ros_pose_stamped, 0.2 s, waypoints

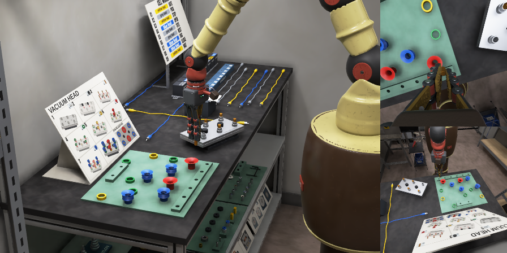R 530 -317 132, 0 1 -100, -58 -81 -1, 9. Camera 510 1630 1006, 2 -92 -40, -100 -2 -1
pose: {position: {x: 0.5300, y: -0.3168, z: 0.1322}, orientation: {x: -0.952, y: 0.305, z: 0.001, w: 0.005}}
gripper: {position: 0.0088}

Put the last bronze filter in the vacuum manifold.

pose: {position: {x: 0.5198, y: -0.3731, z: 0.1352}, orientation: {x: -0.952, y: 0.305, z: 0.001, w: 0.000}}
gripper: {position: 0.0000}
